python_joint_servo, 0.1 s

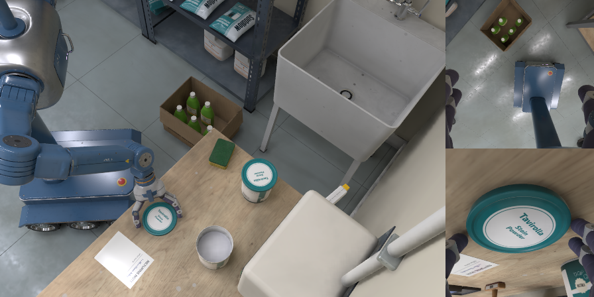R joints 156 55 115 -103 -62 32, 479 -511 19, 16 -48 -86, 97 23 5, 114, tips 0 -67 145, 12 63 147, -12 63 147. L joints 161 0 73 0 -88 90, 547 226 321, 0 0 -100, 0 -100 0, 126, tips 0 75 145, 12 -74 147, -12 -74 147. Torso joints 666. Camera 613 -935 1223, 6 48 -88, 100 -7 3
right.servo_j([2.730, 0.954, 2.014, -1.789, -1.084, 0.565])
right.gripper.move(0.114)
right.move_thumb(0.000, -0.067, 0.145)
right.move_index(0.012, 0.063, 0.147)
right.move_middle(-0.012, 0.063, 0.147)
left.servo_j([2.813, 0.001, 1.269, -0.001, -1.529, 1.571])
left.gripper.move(0.126)
left.move_thumb(0.000, 0.075, 0.145)
left.move_index(0.012, -0.074, 0.147)
left.move_middle(-0.012, -0.074, 0.147)
torso.move(0.666)

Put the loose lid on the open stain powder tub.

right.servo_j([2.730, 0.957, 2.016, -1.796, -1.079, 0.571])
right.gripper.move(0.096)
right.move_thumb(0.000, -0.064, 0.146)
right.move_index(0.012, 0.061, 0.147)
right.move_middle(-0.012, 0.061, 0.147)
left.servo_j([2.811, 0.000, 1.266, 0.000, -1.530, 1.571])
